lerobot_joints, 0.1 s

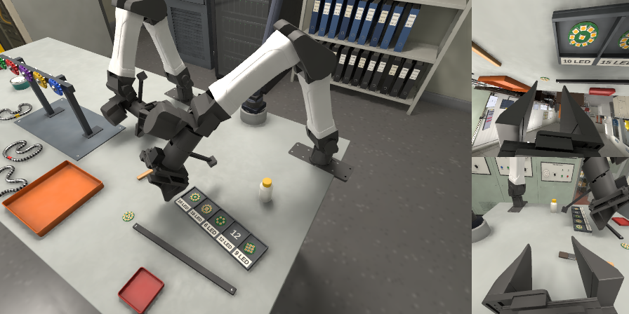R joints -1 14 137 40 13 63, 283 -128 107, -3 98 -21, 97 9 24, 75. L joints 34 21 103 15 95 7, 464 43 54, 60 -29 -75, 43 90 -1, 46. Camera 686 440 594, -56 -43 -71, -61 80 0
{"right_j1.pos": -0.7, "right_j2.pos": 14.4, "right_j3.pos": 137.1, "right_j4.pos": 40.3, "right_j5.pos": 12.5, "right_j6.pos": 63.3, "right_grip.pos": 100, "left_j1.pos": 33.7, "left_j2.pos": 20.7, "left_j3.pos": 103.1, "left_j4.pos": 14.7, "left_j5.pos": 95.2, "left_j6.pos": 6.7, "left_grip.pos": 61}

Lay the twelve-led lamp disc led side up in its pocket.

{"right_j1.pos": -0.7, "right_j2.pos": 14.4, "right_j3.pos": 137.1, "right_j4.pos": 40.3, "right_j5.pos": 12.5, "right_j6.pos": 63.3, "right_grip.pos": 100, "left_j1.pos": 33.0, "left_j2.pos": 29.3, "left_j3.pos": 91.5, "left_j4.pos": 18.2, "left_j5.pos": 92.3, "left_j6.pos": 3.1, "left_grip.pos": 61}
